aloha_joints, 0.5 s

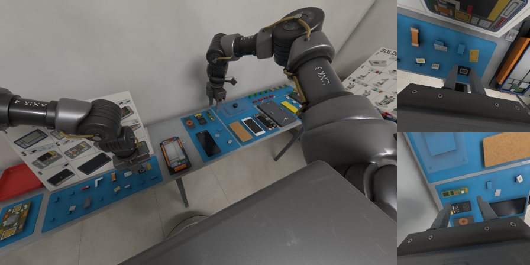R joints 109 30 -126 78 -68 22 44, 610 -335 106, 0 0 -100, -100 -4 0, 60. L joints 106 9 -119 117 -59 3 17, 430 93 48, 0 0 -100, 6 -100 0, 27. Torso joints 635. Base. Camera 120 -30 565, 59 -26 -77, -40 -92 0
[1.857, 0.164, -2.085, 2.035, -1.037, 0.053, 0.302, 0.25, 1.910, 0.527, -2.197, 1.355, -1.191, 0.379, 0.771, 0.54, 0.635, 0.000, 0.000, 0.000]

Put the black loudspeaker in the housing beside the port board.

[1.849, -0.127, -2.012, 1.845, -1.037, 0.142, 0.416, 0.22, 1.913, 0.526, -2.197, 1.355, -1.194, 0.381, 0.771, 0.54, 0.633, 0.000, 0.000, 0.000]
